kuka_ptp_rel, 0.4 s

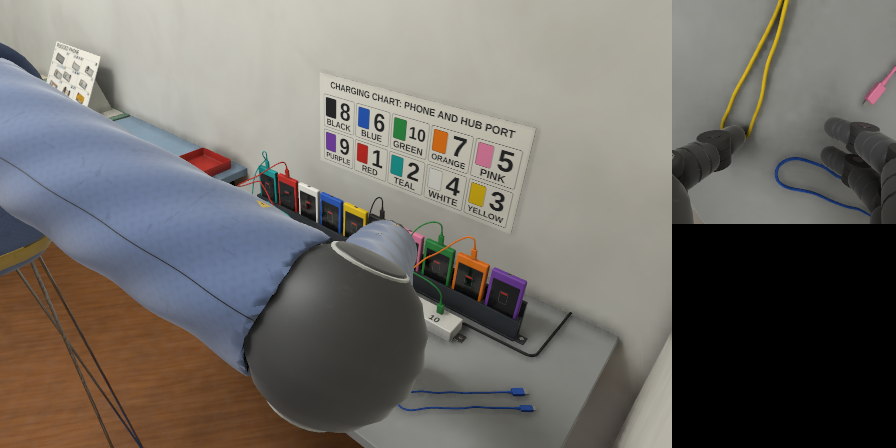R joints 54 78 -87 114 -53 -28 131, 562 -543 882, 21 -5 -98, 95 -24 22, 73, tips 0 -48 176, 15 47 178, -15 47 178. Torso joints 913. Base. Camera 39 -950 1661, 58 61 -54, 73 -69 1

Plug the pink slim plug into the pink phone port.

PTP_REL {A1 0.29, A2 2.65, A3 1.10, A4 1.32, A5 -0.89, A6 1.36, A7 -0.66}
GRIP(76.9)
